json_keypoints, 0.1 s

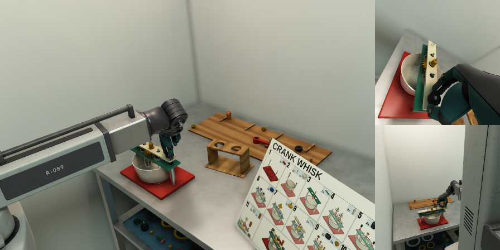R 639 106 1010, 1 -1 -100, 24 97 -1, 29, tips 15 25 122, 24 69 122, 6 70 123, -8 31 78, -18 32 69. Base. Camera 176 -913 1701, 42 78 -47, 84 -52 -11
{"arm": {"points": [638.4, 107.2, 1129.5, 633.2, 82.6, 1009.7, 645.1, 130.2, 1009.4], "thumb": [14.9, 25.3, 122.2], "index": [23.7, 69.3, 122.5], "middle": [6.4, 69.5, 122.6], "ring": [-8.4, 30.9, 77.6], "little": [-17.9, 32.4, 68.9]}, "base": [0.0, 0.0, 0.000]}

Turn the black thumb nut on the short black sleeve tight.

{"arm": {"points": [638.9, 106.8, 1129.3, 633.1, 82.3, 1009.4, 644.3, 130.5, 1009.3], "thumb": [15.0, 25.4, 122.2], "middle": [6.4, 69.4, 122.6], "ring": [-8.5, 31.1, 77.9], "little": [-18.0, 32.4, 70.2]}, "base": [0.0, -0.1, 0.000]}
